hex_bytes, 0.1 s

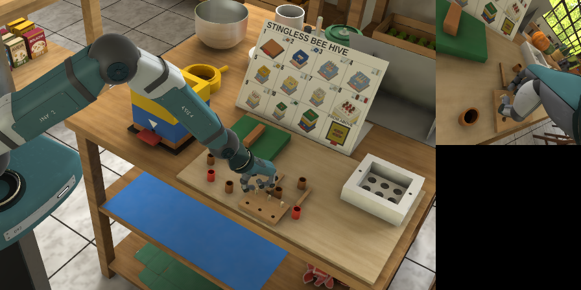R 146 1017 980, 0 100 0, 95 0 30, 8, tips 18 31 106, 18 63 108, 6 43 74. Base. Camera 1053, 2 66 75, 100 -4 0

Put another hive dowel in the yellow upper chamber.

800800800800800800EA5800800800800800800800800800800800800
